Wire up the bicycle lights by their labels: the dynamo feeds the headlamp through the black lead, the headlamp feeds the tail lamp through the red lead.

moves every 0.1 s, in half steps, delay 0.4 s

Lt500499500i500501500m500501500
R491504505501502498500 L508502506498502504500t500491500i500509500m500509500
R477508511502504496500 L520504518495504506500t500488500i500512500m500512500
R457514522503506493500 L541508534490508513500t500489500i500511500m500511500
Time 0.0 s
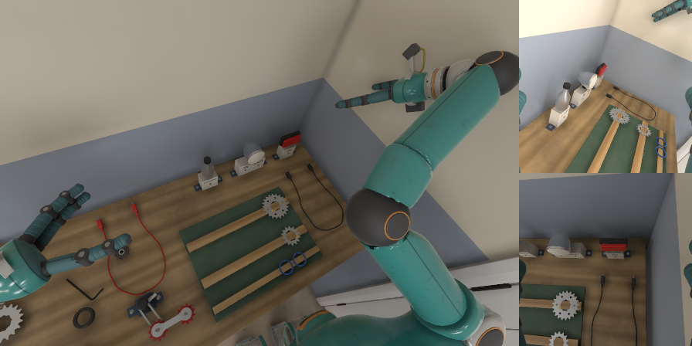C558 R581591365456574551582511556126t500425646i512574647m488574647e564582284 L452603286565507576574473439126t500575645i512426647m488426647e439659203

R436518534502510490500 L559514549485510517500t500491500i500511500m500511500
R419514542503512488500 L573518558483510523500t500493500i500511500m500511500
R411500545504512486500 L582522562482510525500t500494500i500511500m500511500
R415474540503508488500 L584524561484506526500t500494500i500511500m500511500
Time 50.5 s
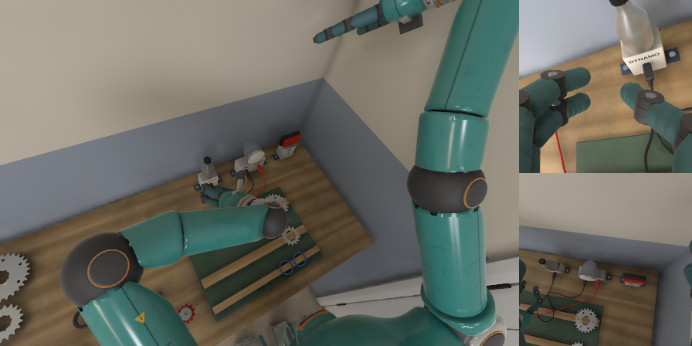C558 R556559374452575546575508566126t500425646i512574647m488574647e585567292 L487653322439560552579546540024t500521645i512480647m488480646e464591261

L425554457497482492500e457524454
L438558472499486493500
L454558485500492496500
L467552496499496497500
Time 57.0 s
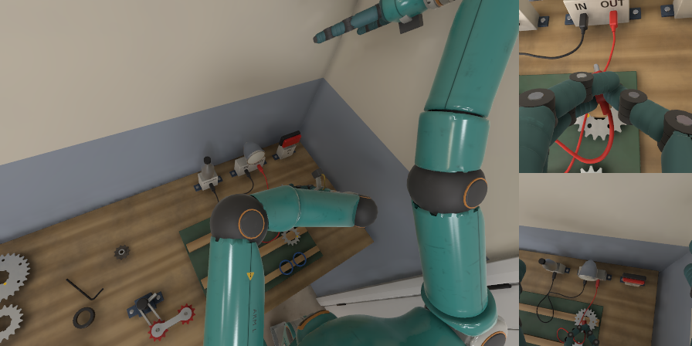C558 R556559374452575546575508566126t500425646i512574647m488574647e584567292 L556657339456571556587517546000t500507644i512503641m488487647e516596284

L515554582511518496500
L506554573509516495500
L497548560508512497500
L492538547505508498500
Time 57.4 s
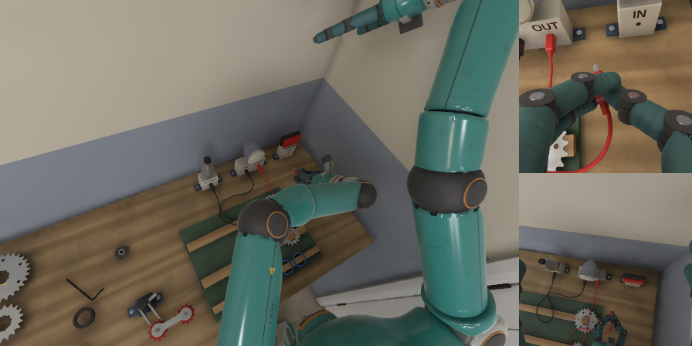C558 R556559374452575546575508566126t500425646i512574647m488574647e584567292 L566665358465568565592513537000t500507644i512503641m488487647e524607286

L490528531503506497500
L492520518t500479487i500508495m500530484
Lt500484492i500504498m500526487
L498504504t500490495i500500501m500522490
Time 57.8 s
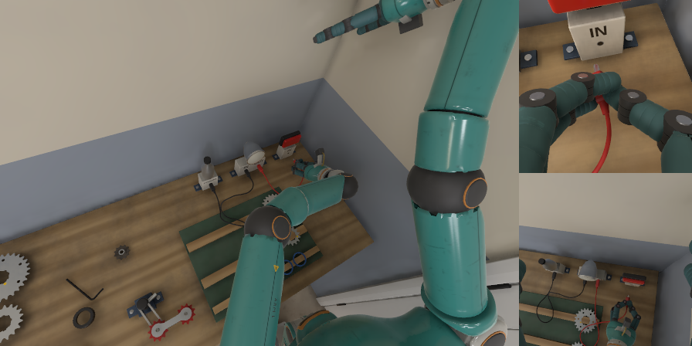C558 R556559374452575546575508566126t500425646i512574647m488574647e584567292 L567675373472564572595509529000t500507644i512503641m488487647e527617287

L499500502t500491496i500499501m500521491
L500500500m500520491
hold
L498498504
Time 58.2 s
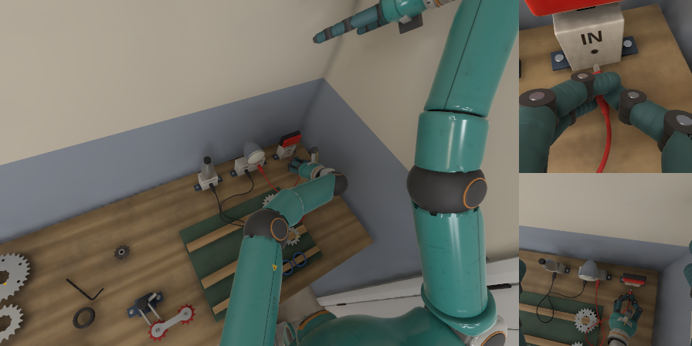C558 R556559374452575546575508566126t500425646i512574647m488574647e584567292 L565679376474564573596508527000t500507644i512503641m488487647e527620288

L497498507
L496498509500498500500
L495498511
L494500513
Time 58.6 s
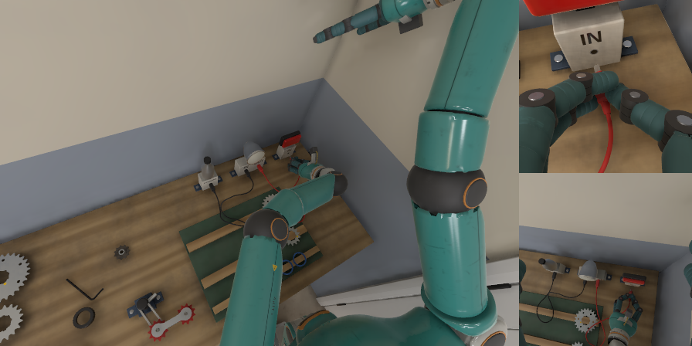C558 R556559374452575546575508566126t500425646i512574647m488574647e584567292 L565679376474564573596508527000t500508645i512502642m488487647e527620288

L495500511
L495500511
L492500512
L492500514t500485493i500504498m500522490
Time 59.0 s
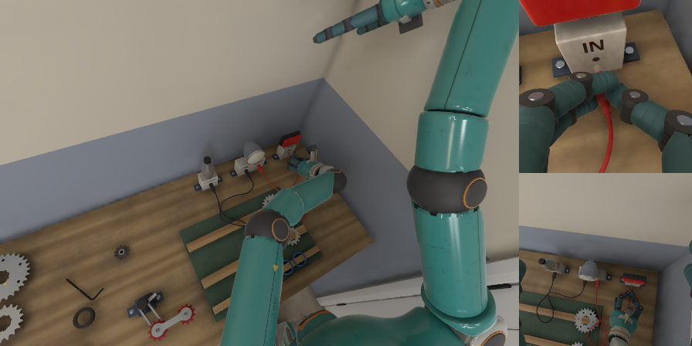C558 R556559374452575546575508566126t500425646i512574647m488574647e584567292 L564678379474564572596508528000t500508645i512502642m488487647e527621288

L488502517t500482490i500506496m500524488
L485502519t500478488i500508495m500527486
L484500521t500476486i500510494m500529485
L481500522t500473483i500511493m500531483
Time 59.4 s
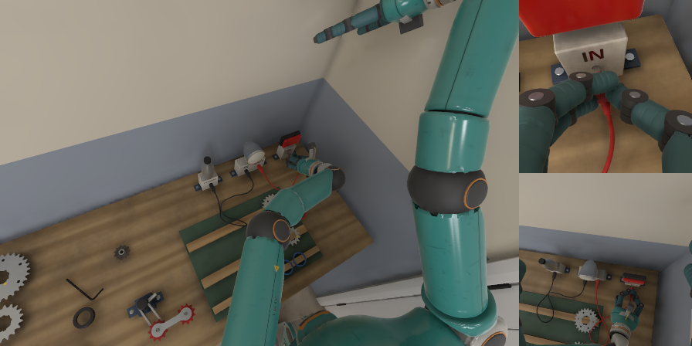C558 R556559373452575546575508566126t500425646i512574647m488574647e584567292 L564678380474564572596508527000t500509645i512502642m488487647e528622287

L480502524t500470480i500512493m500529486
hold
L478504523i500511493
L478504523
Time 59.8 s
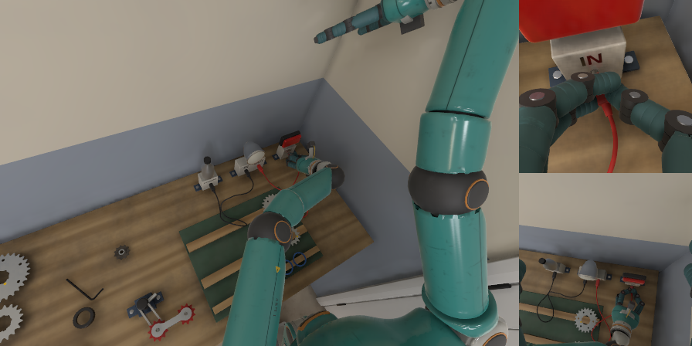C558 R556559373452574546575507566126t500425646i512574647m488574647e584567292 L564678381475565572596508527000t500508644i512504641m488488646e529622287

L478504523
L478504523
L478504523
L478504523
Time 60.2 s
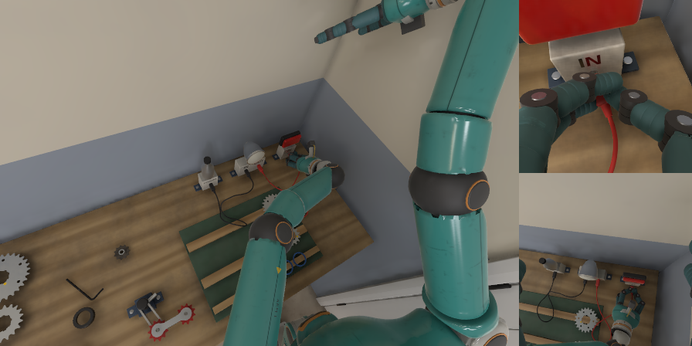C558 R556559373452574546575507566126t500425646i512574647m488574647e584567292 L564679382475565572596507527000t500507643i512505641m488487646e530623287

hold
hold
L488500512
L495498502t500478487i500508495m500523490
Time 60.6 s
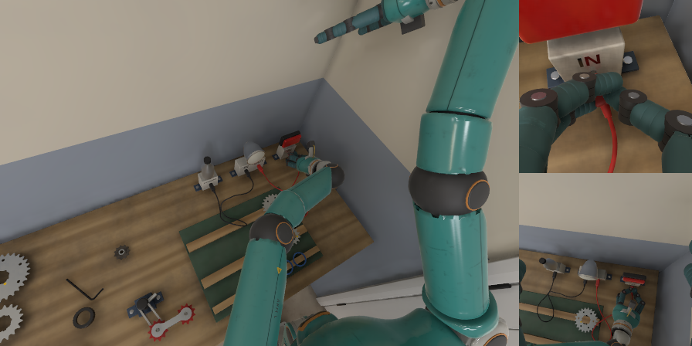C558 R556559373452574546575507566126t500425646i512574647m488574647e584567292 L564679382475565572596507527000t500507643i512505641m488487646e530623287

L495498502t500492496i500503498m500509497
Lt500501500i500499500m500500499
Lt500502500i500498500m500499499
L496500505t500503500i500497500m500498499
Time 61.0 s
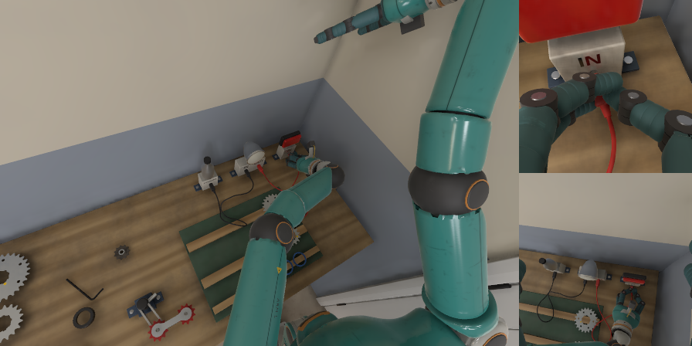C558 R556559373452575546575508566126t500425646i512574647m488574647e584567292 L564679381474564572596508528000t500506643i512504641m488486647e529623287

Lt500503500i500496501m500497500
Li500496501m500497500
hold
Lt500502501i500491503m500501500
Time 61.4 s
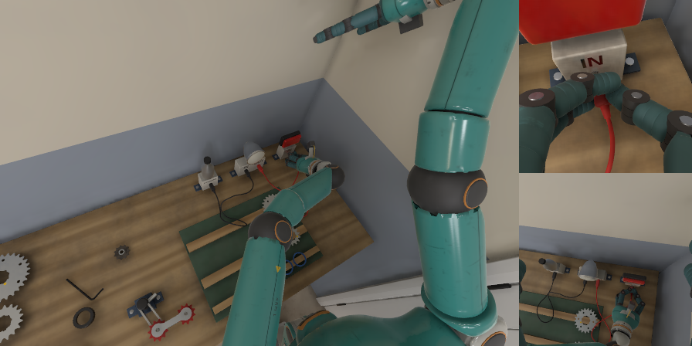C558 R556559374452575546575508566126t500425646i512574647m488574647e584567292 L563678382474564572596508528000t500509643i512503640m488484647e529622287

Lt500504501i500488504m500502500
L501500498i500488504
L502502486t500504501i500491503
L505502476m500501500
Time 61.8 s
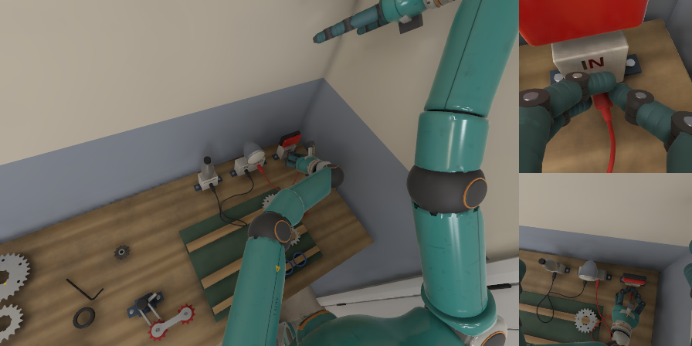C558 R556559374452575546575508566126t500425646i512574647m488574647e584567292 L563679382474564573596508528005t500512644i512498642m488481647e529622287

L502500481i500497501
hold
hold
Lt500497501i500503501m500505500
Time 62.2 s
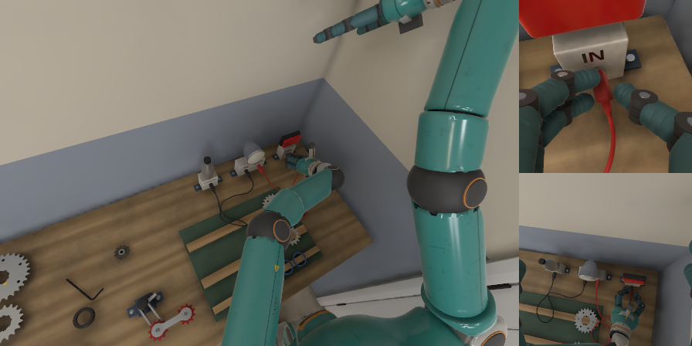C558 R556559374452575546575508566126t500425646i512574647m488574647e584567292 L564679379474564573596508528014t500516645i512486646m488483647e527621288

Lt500496501i500504501
Lt500496500i500505500m500506500
Lt500494500i500506500m500506500
Lt500494500i500506500m500506500
Lt500497500i500506500m500506500
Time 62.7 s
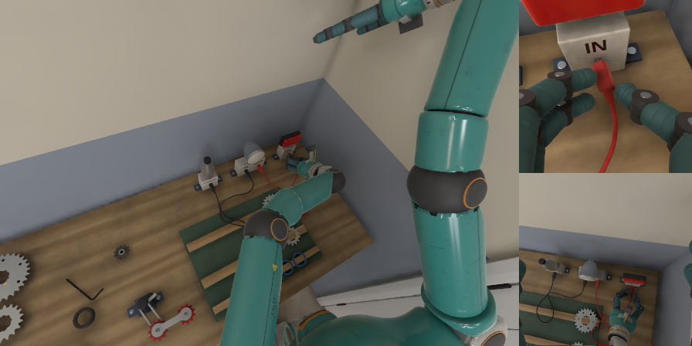C558 R556559374452575546575508566126t500425646i512574647m488574647e584567292 L564679378474564573596508528013t500515646i512486647m488486647e527621288

L499500502t500494497i500505498m500505498
L496500505
L492498507t500491496i500505497m500506497
L491498511t500492497i500505498
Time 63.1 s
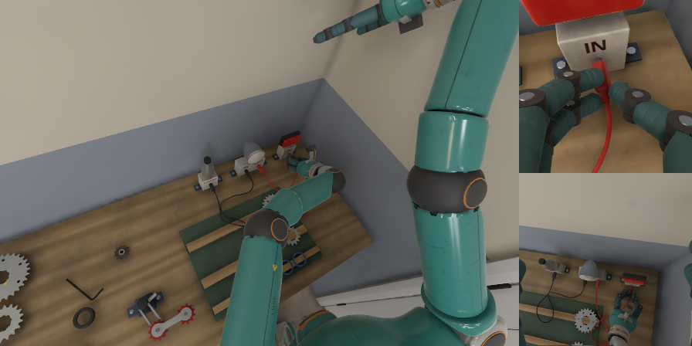C558 R556559374452575546575508566126t500425646i512574647m488574647e584567292 L564679378474564573596508528002t500511646i512492648m488492648e527621288

L488500517
L486500520
L483500523
L479502526
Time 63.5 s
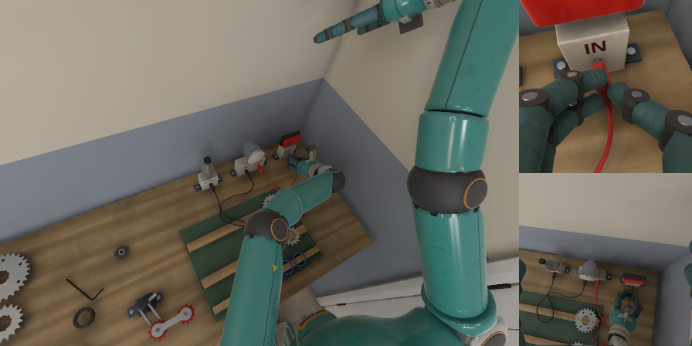C558 R556559373452575546575508566126t500425646i512574647m488574647e584567292 L564678378474564572596508527000t500510645i512494646m488493647e527621288

L476502529
L476502529t500489496i500505498m500506498
L475502530
Lt500487495i500506498m500508498
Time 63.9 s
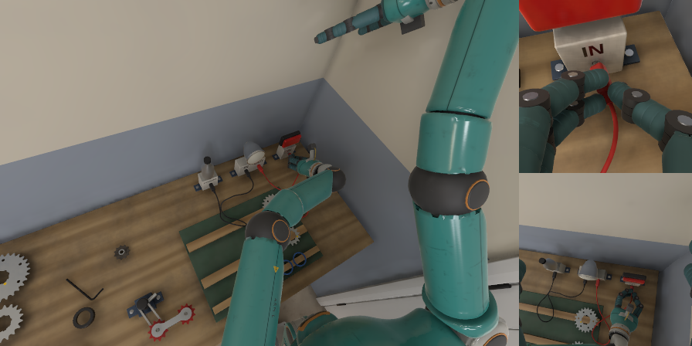C558 R556559373452574546575507566126t500425646i512574647m488574647e584567292 L564678379475565572596508527000t500511646i512494646m488494646e527621287

hold
Lt500485494i500507497m500509497
hold
Lt500484493i500509497m500510496
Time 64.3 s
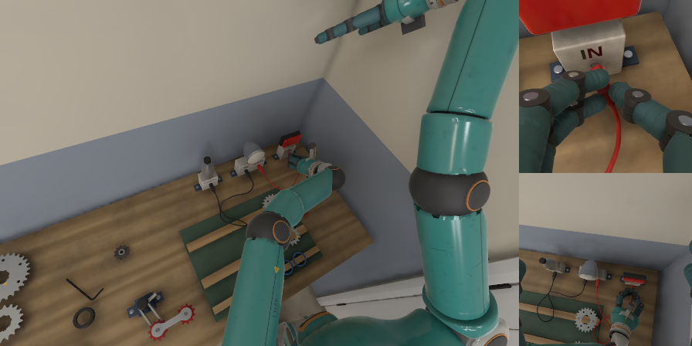C558 R556559373452574546575507566126t500425646i512574647m488574647e584567292 L564678380475565572596507527000t500511646i512495646m488493646e528622287

L472504527
L469504523t500482492i500510496m500512495
L468504521
L468504521
L470504522
L475502521
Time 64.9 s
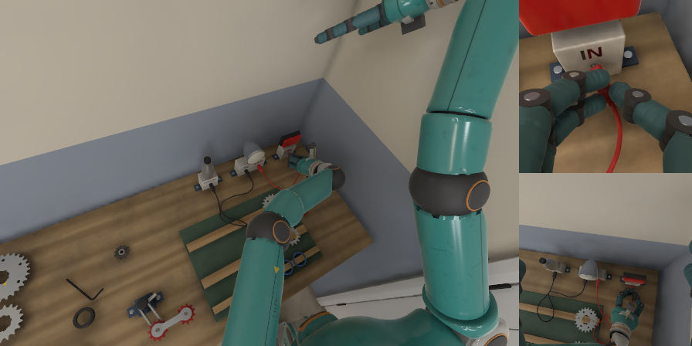C558 R556559373452574546575507566126t500425646i512574647m488574647e584567292 L564678379475565572596507526000t500511646i512496646m488494646e527621288

L473502521
L472502522
hold
hold
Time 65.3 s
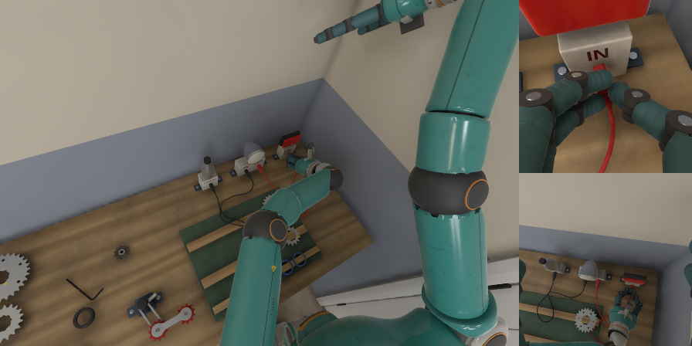C558 R556559373452574546575507566126t500425646i512574647m488574647e584567292 L563678380475564572596507526000t500511646i512497645m488493646e526621288

L483502512
L492500503
L498500499
L499500497
L499500497t500485493i500506497m500511495
Lt500489495i500503499m500510496
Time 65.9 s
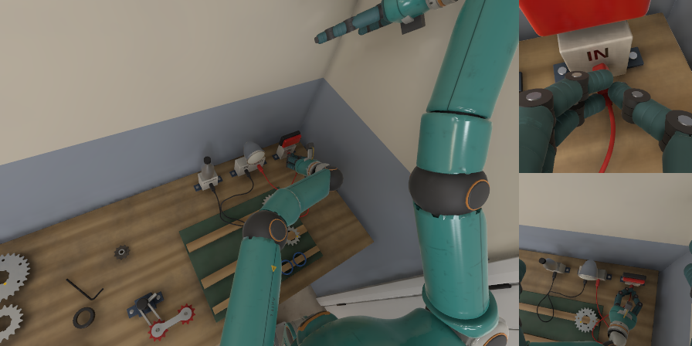C558 R556559373452574546575508566126t500425646i512574647m488574647e584567292 L563678379475564572596508527000t500511646i512498645m488493647e526621288

Lt500495498i500499500m500506497
hold
Li500499501m500506498
L498502499t500495498
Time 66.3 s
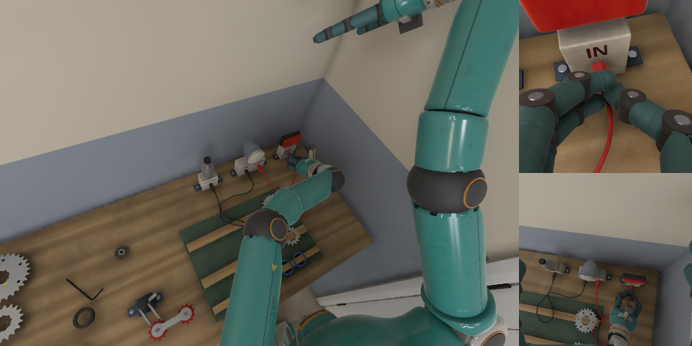C558 R556559374452575546575508566126t500425646i512574647m488574647e584567292 L563678379474564573596508527000t500507645i512499644m488493647e526621288

L500502496
hold
hold
hold
Lt500497499i500499500m500503498
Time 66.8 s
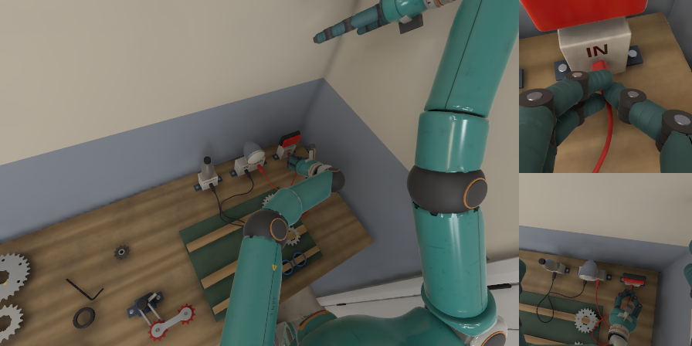C558 R556559374452575546575508566126t500425646i512574647m488574647e584567292 L563678378474564573596508528000t500507645i512498645m488493647e526620288

Lt500504500i500492501m500496499
Lt500511500i500485501m500489499
Lt500513500i500484501m500487500
Lt500512501
Lt500506500
Lt500502500
hold
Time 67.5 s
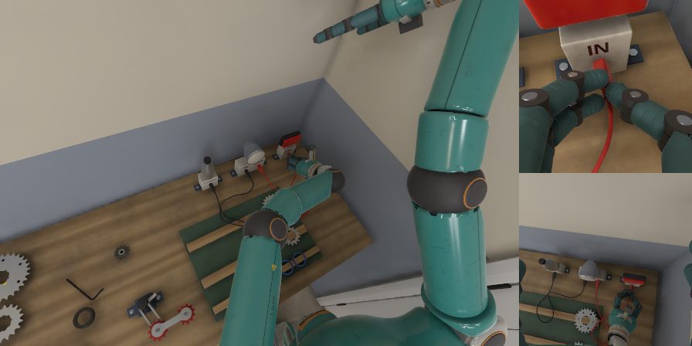C558 R556559374452575546575508566126t500425646i512574647m488574647e584567292 L563679378474564572596508528012t500516645i512486646m488486646e526620288

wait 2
L501496498
L505490494
L508478486
L512464479
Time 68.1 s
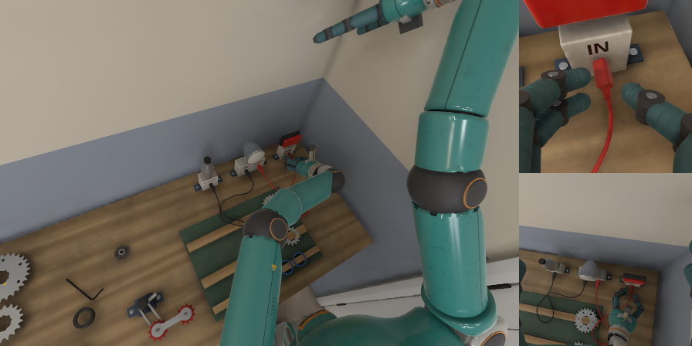C558 R556559374452575546575508566126t500425646i512574647m488574647e584567292 L563679378474564572596508528024t500521645i512480647m488480647e526620288

L513448471
L519436464
L521432459
L525440456
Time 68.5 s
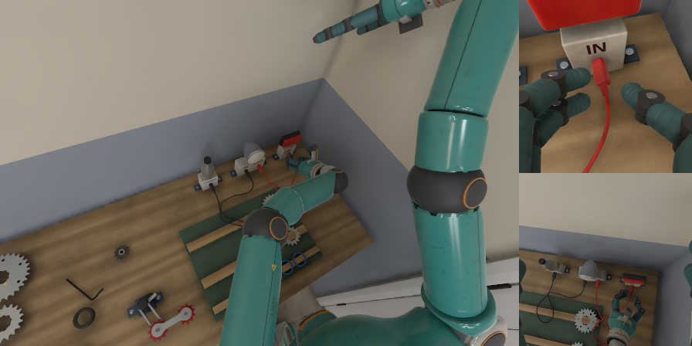C558 R556559374452575546575508566126t500425646i512574647m488574647e584567292 L565674375474564573596508528024t500521645i512480647m488480647e525616288

L524452458
L519464463
L515474472
L510484483
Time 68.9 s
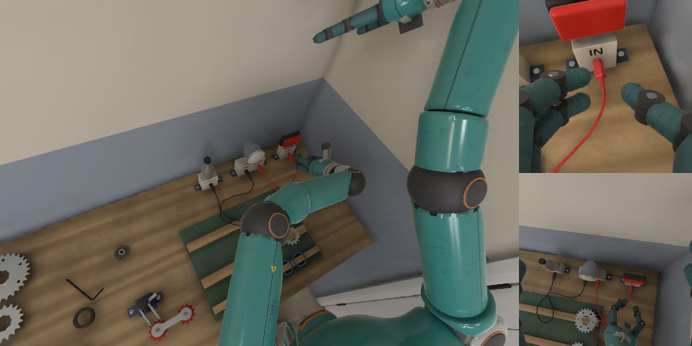C558 R556559374452575546575508566126t500425646i512574647m488574647e584567292 L570660367474564573596507528024t500521645i512480647m488480647e524606286

L507490490
hold
hold
hold
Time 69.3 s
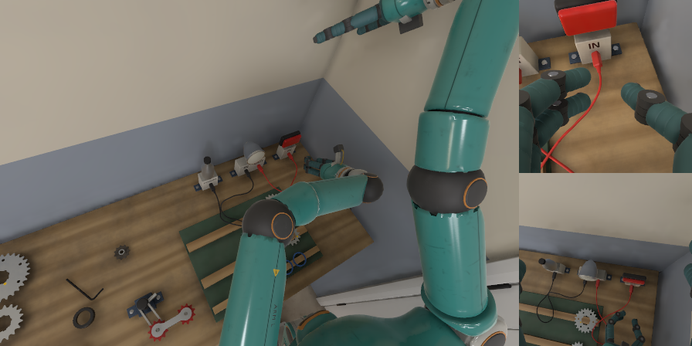C558 R556559374452575546575508566126t500425646i512574647m488574647e584567292 L574654360474564573596508528024t500521645i512480647m488480647e524601285

hold
hold
hold
hold
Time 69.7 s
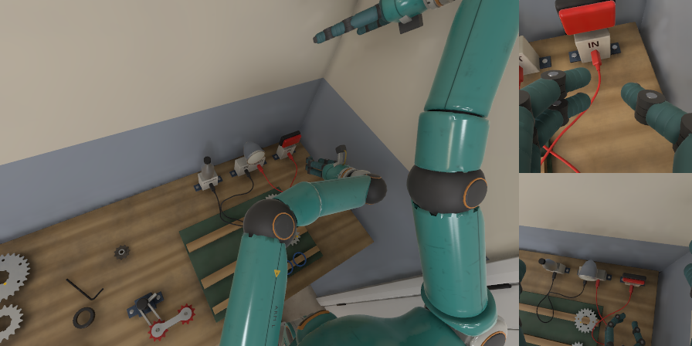C558 R556559374452575546575508566126t500425646i512574647m488574647e584567292 L574653360474564573596508528024t500521645i512480647m488480647e525601285

hold
hold
hold
hold
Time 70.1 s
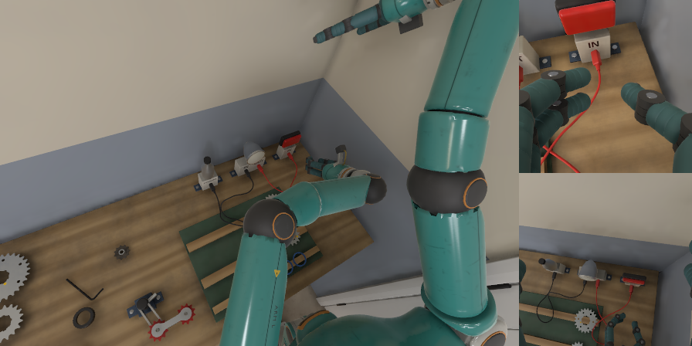C558 R556559374452575546575508566126t500425646i512574647m488574647e584567292 L574653360474564572596508528024t500521645i512480647m488480647e525601285

hold
hold
hold
hold
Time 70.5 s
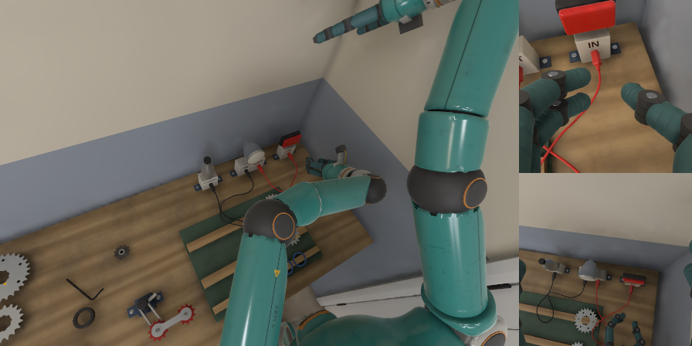C558 R556559374452575546575508566126t500425646i512574647m488574647e584567292 L574653360474564572596508528024t500521645i512480647m488480647e525601285

done
